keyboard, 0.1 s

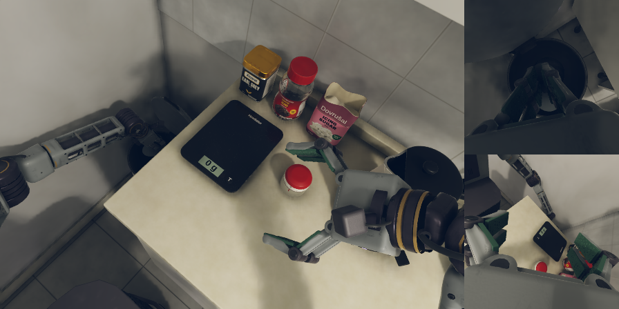R 113 411 162, -65 65 40, 24 -32 92, 112. L -191 1153 659, 27 94 22, 62 1 -78, 11. Camera 1607, 9 88 47, 100 -10 0

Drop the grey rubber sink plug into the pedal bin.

L> a2 f18 x5
